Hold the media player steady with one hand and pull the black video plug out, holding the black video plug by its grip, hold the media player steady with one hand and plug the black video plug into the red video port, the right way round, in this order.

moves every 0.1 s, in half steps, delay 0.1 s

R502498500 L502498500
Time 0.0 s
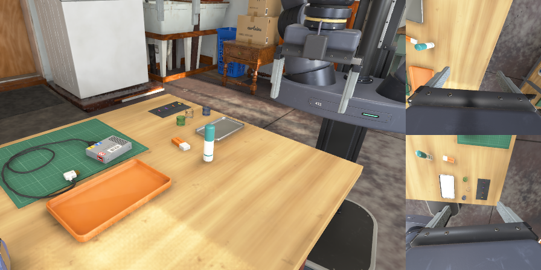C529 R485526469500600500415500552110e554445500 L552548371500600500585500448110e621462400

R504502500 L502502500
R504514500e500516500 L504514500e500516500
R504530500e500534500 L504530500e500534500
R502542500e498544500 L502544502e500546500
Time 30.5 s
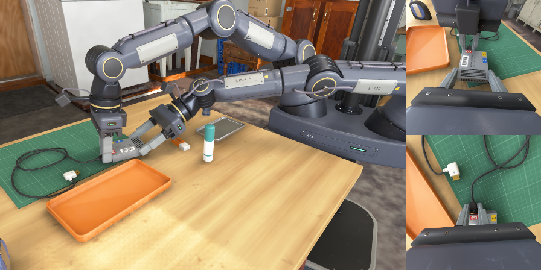C529 R447599397490599494450500587019e513521448 L462597411426550456449500586070e583552433

hold
hold
R506498500500500498512 L504498500500502500519
hold
hold
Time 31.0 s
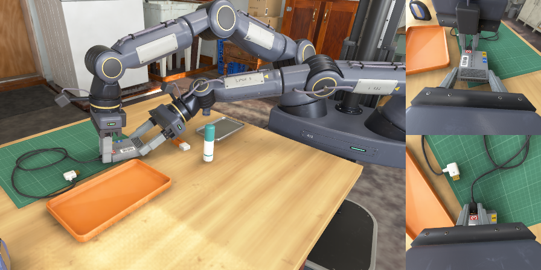C529 R447599397490599494450501587019e513521448 L462597411425550456450500586070e583551433

hold
hold
hold
R502492502 L504490500
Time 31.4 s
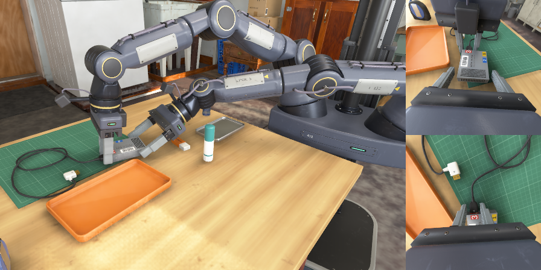C529 R447599397491599494450501587031e513521448 L462597411425550457450500587089e583551433

R502482502 L504480500
R502464502 L506462502
R504446500 L510444505
R504436500 L514432505
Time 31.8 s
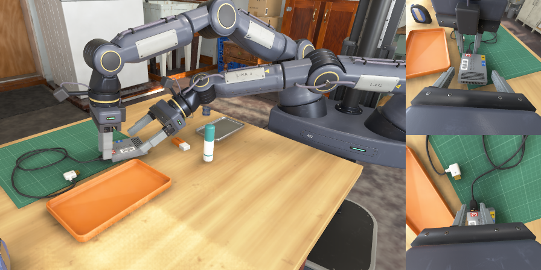C529 R447592397491599494450501587031e513519448 L462590411425550457450500587089e583544432

R504432500 L519432507e511430487
R502440502 L521440512e513438489
R502452502 L519456511
R502470500 L514472507
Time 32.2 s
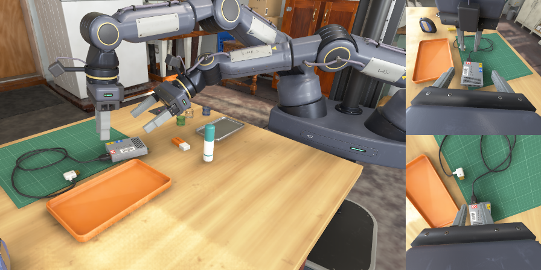C529 R447580397491599494450501587031e515516448 L466579413425550457450500587089e586530430

L510486503
R504496500
hold
hold
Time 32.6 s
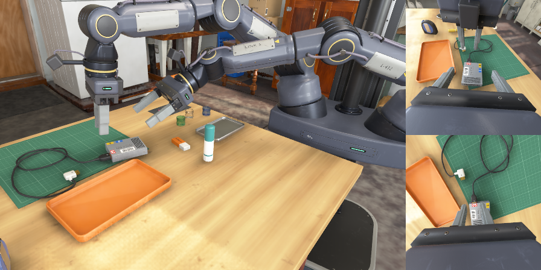C529 R447579397491599494450501587031e515516448 L466577413425550457450500587089e586528430

hold
hold
hold
hold
